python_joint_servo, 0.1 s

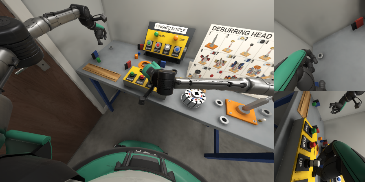R joints 84 37 -96 126 18 -76 42, 470 -15 101, 52 -29 -80, 65 75 15, 6, tips 15 31 124, 16 59 125, 7 45 62, -10 43 56, -22 42 51. L joints 100 34 -103 40 96 -49 7, 731 345 133, -1 1 -100, -100 0 1, 32, tips 15 -14 108, 16 -79 109, 6 -43 74, -10 -40 66, -21 -39 60. Torso joints 262. Base. Head 9 49. Camera 121 12 464, 56 10 -82, 15 -99 -2
right.servo_j([1.469, 0.638, -1.675, 2.205, 0.317, -1.322, 0.737])
right.gripper.move(0.006)
right.move_thumb(0.015, 0.031, 0.124)
right.move_index(0.016, 0.059, 0.125)
right.move_middle(0.007, 0.045, 0.062)
right.move_ring(-0.010, 0.043, 0.056)
right.move_little(-0.022, 0.042, 0.051)
left.servo_j([1.738, 0.589, -1.793, 0.694, 1.669, -0.855, 0.123])
left.gripper.move(0.032)
left.move_thumb(0.015, -0.014, 0.108)
left.move_index(0.016, -0.079, 0.109)
left.move_middle(0.006, -0.043, 0.074)
left.move_ring(-0.010, -0.040, 0.066)
left.move_little(-0.021, -0.039, 0.060)
torso.move(0.262)
base.move(0.000, 0.000, 0.000)
head.move(0.149, 0.859)

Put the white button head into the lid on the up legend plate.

right.servo_j([1.479, 0.633, -1.664, 2.184, 0.383, -1.308, 0.703])
right.gripper.move(0.000)
right.move_thumb(0.017, 0.048, 0.118)
right.move_index(0.019, 0.041, 0.119)
right.move_middle(0.007, 0.045, 0.063)
right.move_ring(-0.010, 0.044, 0.055)
right.move_little(-0.021, 0.041, 0.051)
left.servo_j([1.737, 0.588, -1.793, 0.692, 1.669, -0.855, 0.122])
left.gripper.move(0.033)
left.move_thumb(0.016, -0.014, 0.108)
left.move_middle(0.006, -0.044, 0.074)
head.move(0.148, 0.857)
